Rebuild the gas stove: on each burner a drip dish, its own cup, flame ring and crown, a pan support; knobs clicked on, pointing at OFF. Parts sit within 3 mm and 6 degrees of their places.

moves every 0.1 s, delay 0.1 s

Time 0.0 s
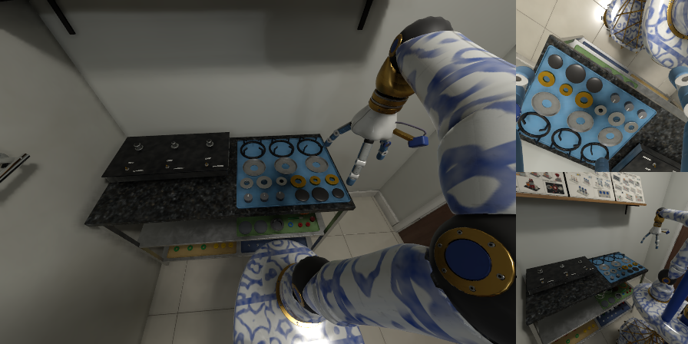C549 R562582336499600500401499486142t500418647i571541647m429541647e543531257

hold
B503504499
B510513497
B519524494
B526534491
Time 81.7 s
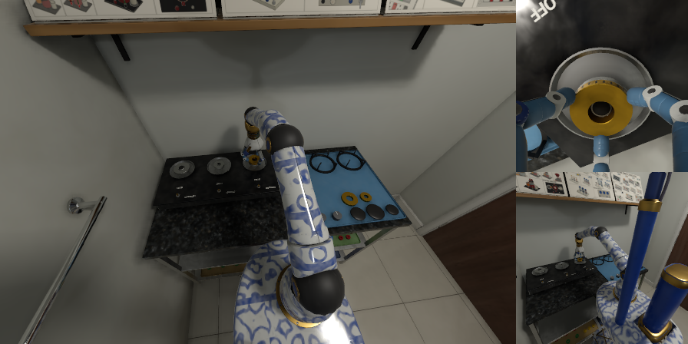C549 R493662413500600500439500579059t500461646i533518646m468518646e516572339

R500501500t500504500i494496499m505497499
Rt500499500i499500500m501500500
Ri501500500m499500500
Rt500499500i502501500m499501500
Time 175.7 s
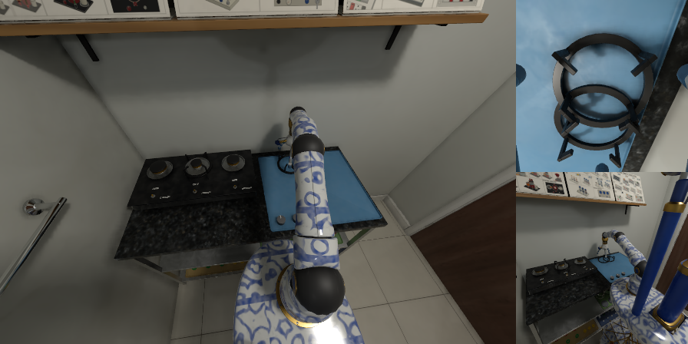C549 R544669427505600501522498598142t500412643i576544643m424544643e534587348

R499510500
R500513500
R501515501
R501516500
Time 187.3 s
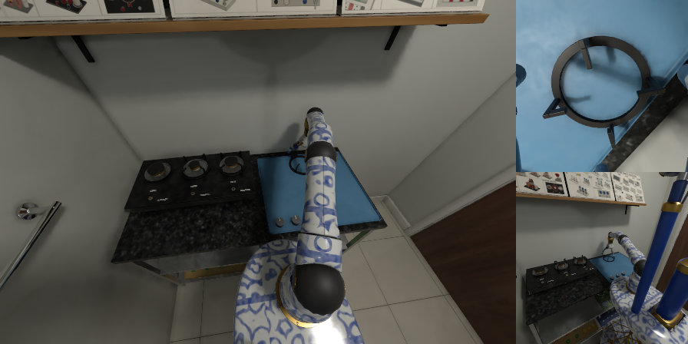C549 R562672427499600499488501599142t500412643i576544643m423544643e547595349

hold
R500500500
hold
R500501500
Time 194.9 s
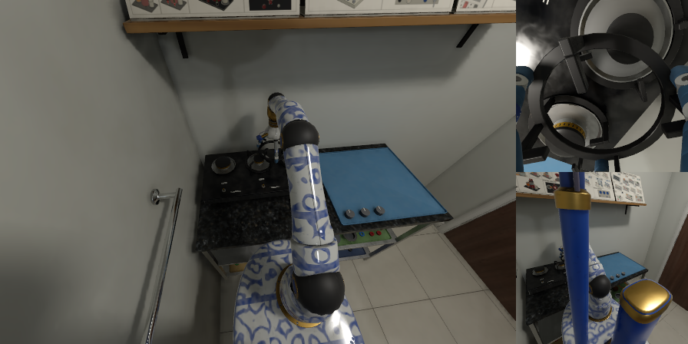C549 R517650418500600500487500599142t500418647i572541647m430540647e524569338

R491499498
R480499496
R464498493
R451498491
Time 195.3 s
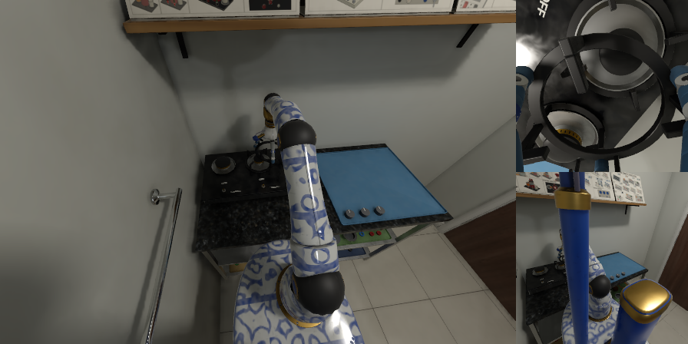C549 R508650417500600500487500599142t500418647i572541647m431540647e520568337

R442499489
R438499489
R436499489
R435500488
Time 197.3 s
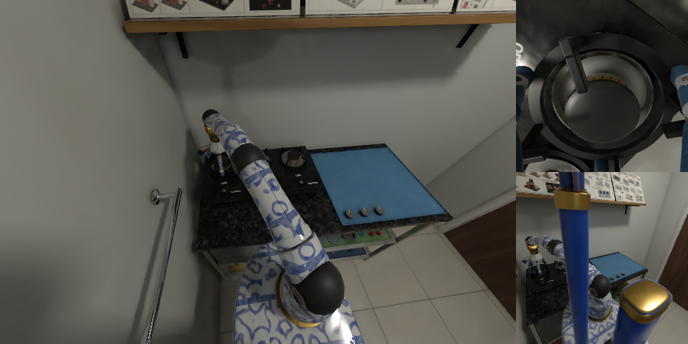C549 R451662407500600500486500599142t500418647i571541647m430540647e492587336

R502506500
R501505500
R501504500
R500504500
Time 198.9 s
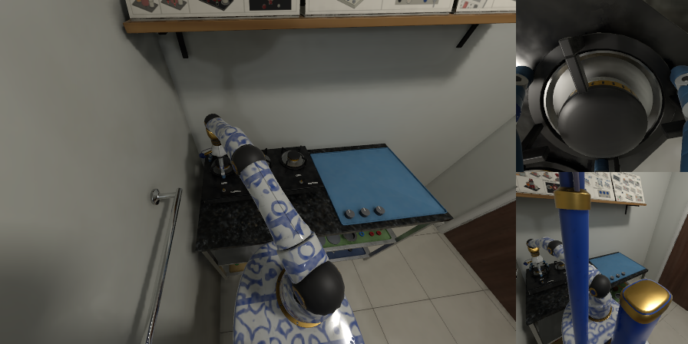C549 R452667407500600500486500599142t500418647i571541647m430540647e492588337

Rt500499500i501500500m499500500
R500500500t500499500i501501500m499501500
Rt500498499i502501499m498501499
Rt500498498m498501498
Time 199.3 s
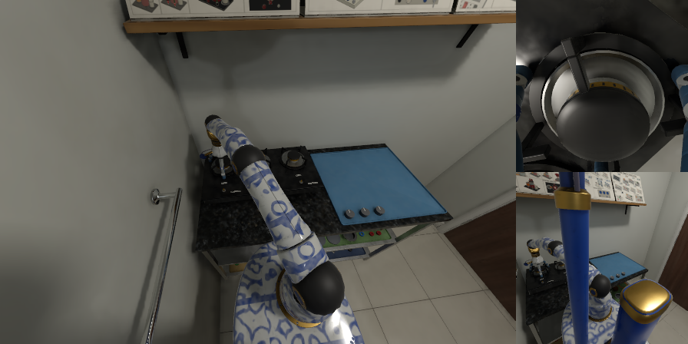C549 R452668407500600500486500599142t500416646i573542646m428540647e492589337

R500498500t500494496i505503496m495503496
R500490499t500494496i505503496m494504496
R501480499m494504496
R502465499
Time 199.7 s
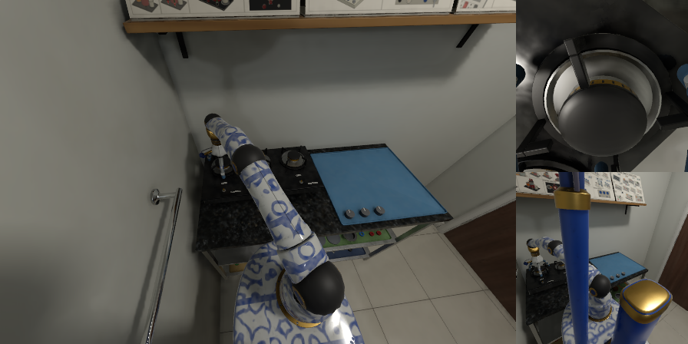C549 R452663407500600500486500599142t500410642i578545642m423544643e492587336

R507453498t500509504i497498502m503499502
R526459492500501500500t500517505i491495504m509495504
R547472485499503500500t500514504i489494504m511494504
R559485481499505500500t500506502i491495503m510495503
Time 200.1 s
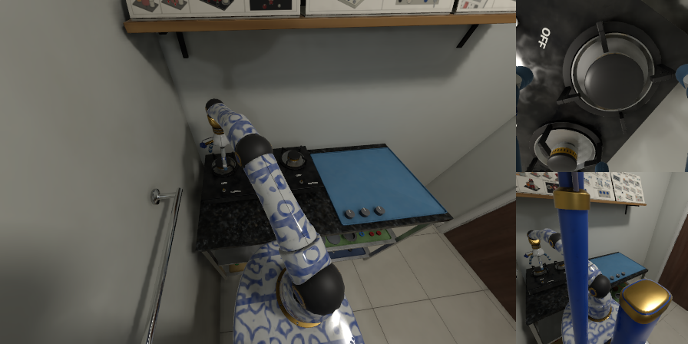C549 R463647404500600501488499599142t500423646i571541645m429541645e499570331

R562495480499507500500t500499500i492496501m508495501
R562501480499507499500i490494501m510494501
R563503480499507499500t500502500i489494500m511494500
R564504480499508499500t500508500i489494500m510494500
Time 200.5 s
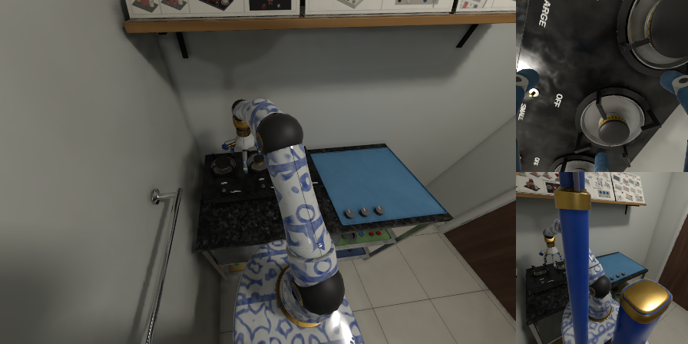C549 R490646395500600501499499600127t500423646i560534647m441534647e513553322

R563505481499508500500t500511500i490494500m510494500
R562505481499507500500t500510500i489494500m510494500
R562505480499507499500t500509500i489494500m510494500
R562504480499507499500t500508500i489494500m510494500
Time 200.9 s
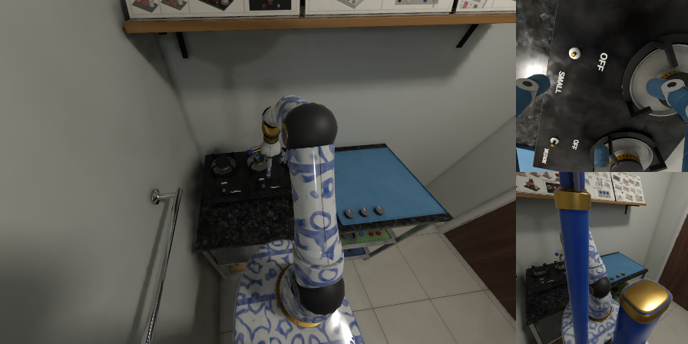C549 R517648387500600500510500599100t500436647i547527646m453527647e524545316

R562504481499507499500t500509500i489494500m510494500
R563504481499508500500t500509500i490494500m510494500
R562504481499508500500t500510500i490494500m511494500
R562505481500508499500t500510500i491495500m510495500
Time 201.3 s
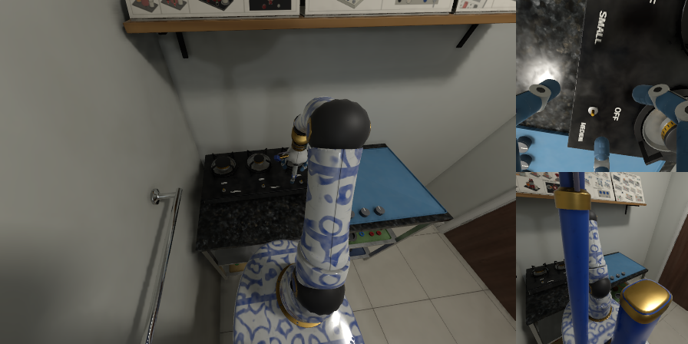C549 R544650379499600500522500598074t500447647i535521647m464520647e533542312

R562505481500507499500t500510500i496497500m505498500
R562504481500507500500t500512500i497498500m504498500
R562504480499508500500t500512500
R562504480499508499500t500501500i497498500m503498500
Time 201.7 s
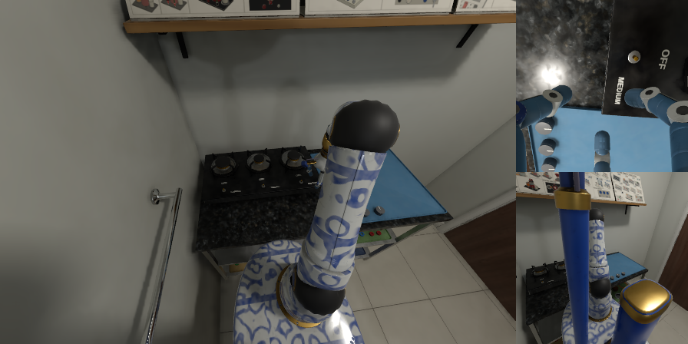C549 R572652371499600500532500595056t500461647i530517647m471517647e543542311

R561504481500507499500t500503499i492495498m507495498
R561504481500507499500t500504500i499500500m499500500
R562504481500508499500t500506499i497498499m503498499
R562504481500508499500t500501501i504502501m497502501
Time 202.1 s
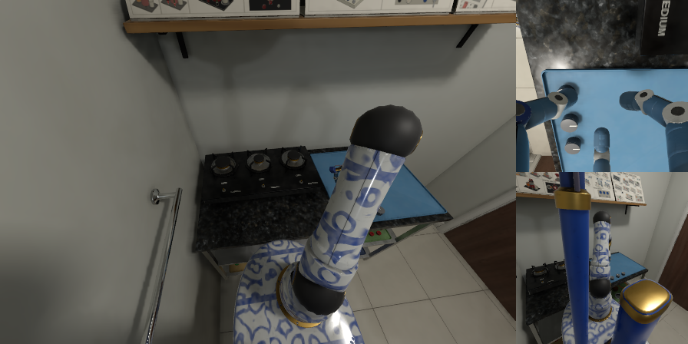C549 R599654363500600500543500590048t500465646i526515646m473515646e554546312

R562505481500507500500t500501501
R562508481500507500500
R560513482500508499500t500501500
R556522483500508499500
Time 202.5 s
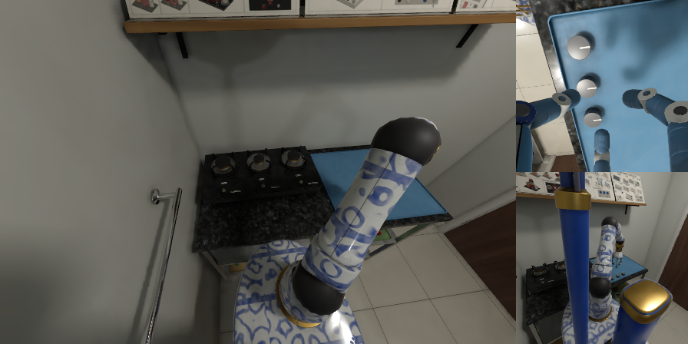C549 R626658355499600500553501585051t500466647i529516647m472516647e569554314

R550531485500507499500
R536537490500505499500
R521538494501504499500
R509531498
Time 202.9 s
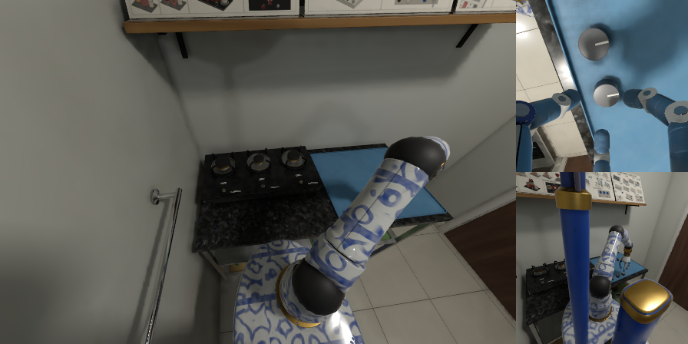C549 R642673350499600499560501580051t500466647i529516647m472516647e582567317

R502521500
R499510500500500499500
R499503500
hold
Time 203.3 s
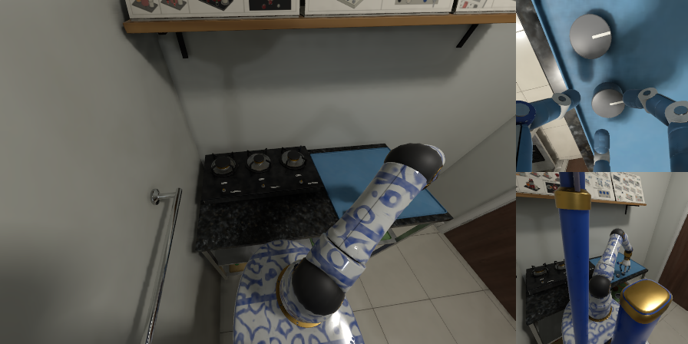C549 R643679350500600500560500580051t500466647i529516647m472516647e583569318

hold
R500503504
R500507507
R500509505
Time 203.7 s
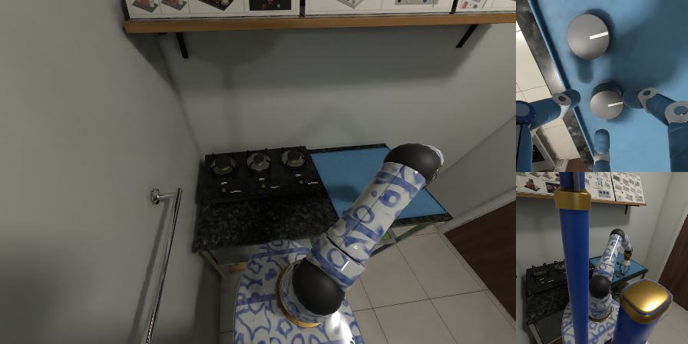C549 R643680351500600500560500580051t500466647i529516647m472516647e584571319

R500510501
R500509500
R500507500t500503500i498499500m503498500
R500505500t500509500i493496500m508496500
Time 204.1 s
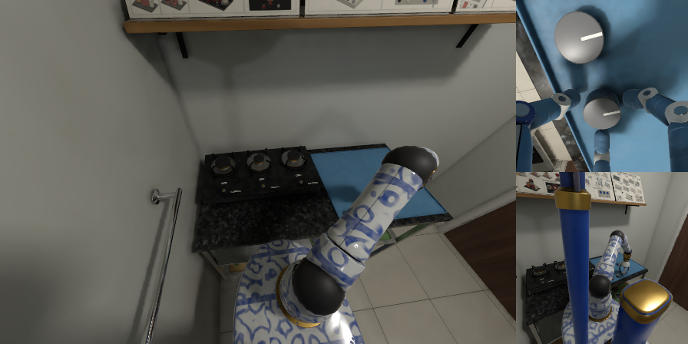C549 R643684352500600500560500580050t500467647i529516647m472516647e585573320

Rt500513500i490494500m511494500
Rt500511500i490494500m506496500
R500500500t500508497i490495496m510494496
Rt500518490i477487486m524486485
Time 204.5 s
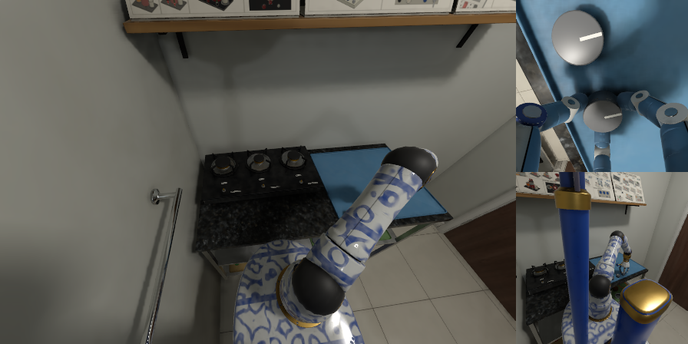C549 R643685352500600500560500580035t500475648i522513648m478513648e585573320

Rt500524486i471483480m531482479
Rt500524487i471483480m531482479
R500498500t500525487i470483480m531482479
R498491501m531482478
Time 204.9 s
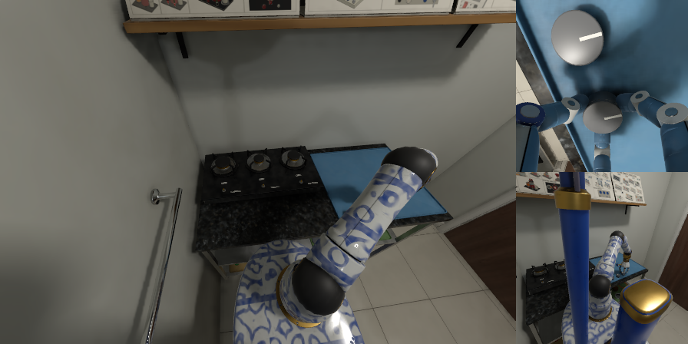C549 R643685352500600500560500580032t500476646i521512646m480512646e585573320

R493482502
R478476507
R461473513
R449475518t500526486i468482478m532481477
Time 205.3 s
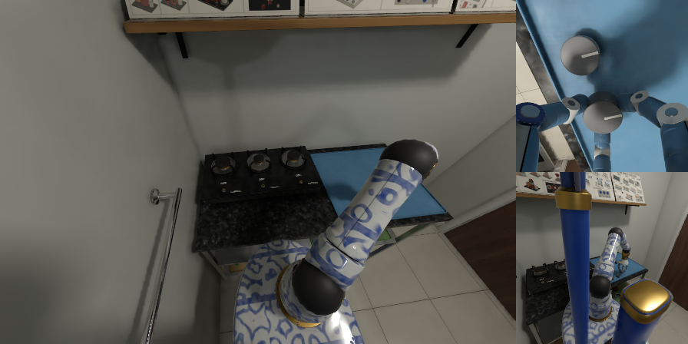C549 R634675355500600500560500580032t500476646i521512646m480512646e577565319

R443477520t500529483i465480474m535479473
R441480520
R439481520
R439482521500499500500t500528484
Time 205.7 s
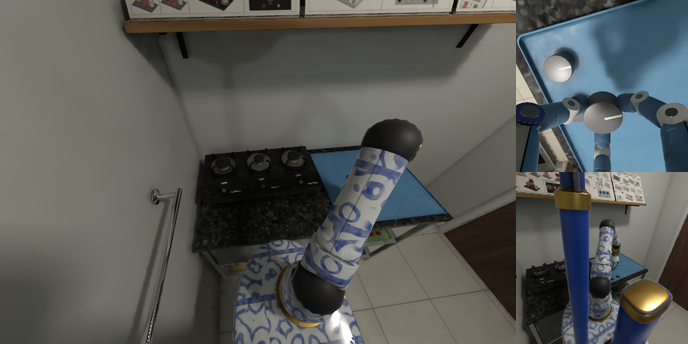C549 R608666363500600500560500580032t500477646i521512646m480512646e560553319

R439482521
R440482521
R440483521
R440485521
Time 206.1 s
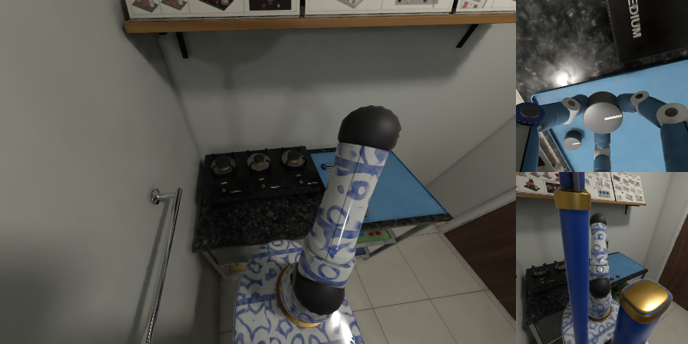C549 R582658372501600500560499580032t500477646i521512646m480512646e545547317

R441487520500499501500
R448491519
R457497515
R472506510
